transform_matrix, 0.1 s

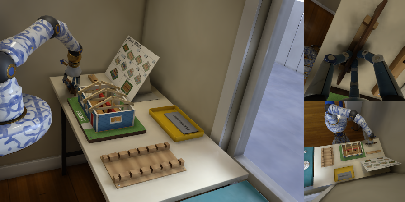R 443 540 8, 0 27 -96, 100 -1 0, 13, tips 0 -14 147, 13 8 147, -13 8 147. Base. Camera 43 -1010 764, 47 76 -46, 88 -46 13
matrix: 0.005 1.000 0.004 0.443 0.964 -0.006 0.267 0.540 0.267 0.003 -0.964 0.008; gripper: 0.013; thumb: 0.000 -0.014 0.147; index: 0.013 0.008 0.147; middle: -0.013 0.008 0.147
base: 0.000 0.000 0.000

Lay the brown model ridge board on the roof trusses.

matrix: 0.005 1.000 0.005 0.444 0.964 -0.006 0.268 0.540 0.268 0.004 -0.964 0.008; gripper: 0.000; index: 0.009 0.005 0.147; middle: -0.010 0.005 0.146
